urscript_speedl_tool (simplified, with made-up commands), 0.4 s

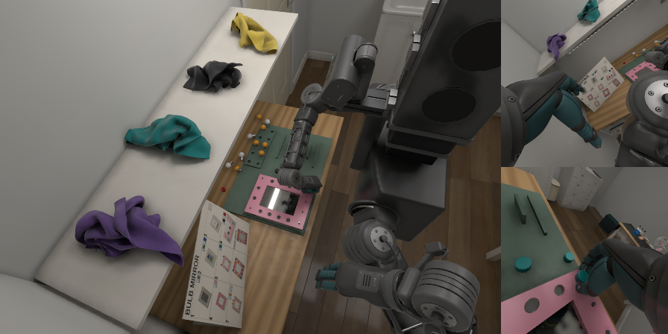R 140 1194 624, 0 100 0, 96 0 27, 27, tips 15 26 124, 24 68 126, 6 68 125, -10 40 66. L 140 675 120, 0 100 0, 93 0 -36, 96, tips 15 12 123, 21 -106 124, 4 -106 125, -13 -107 122. Base. Camera 1250, -9 84 54, 99 11 0

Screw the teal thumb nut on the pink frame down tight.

right: speedl(in_tool([0.001, 0.000, 0.000, 0.00, 0.00, 0.04]), a=5)
right: rq_move(207)
right: set_thumb([0.000, 0.010, 0.000])
right: set_index([0.000, -0.015, 0.000])
right: set_middle([0.000, -0.012, 0.000])
right: set_ring([0.000, 0.000, 0.000])
left: speedl(in_tool([0.000, 0.000, 0.000, 0.00, 0.00, 0.00]), a=5)
left: rq_move(0)
left: set_thumb([0.000, 0.000, 0.000])
left: set_index([0.000, 0.000, 0.000])
left: set_middle([0.000, 0.000, 0.000])
left: set_ring([0.000, 0.000, 0.000])
set_base([0.000, 0.000, 0.000])
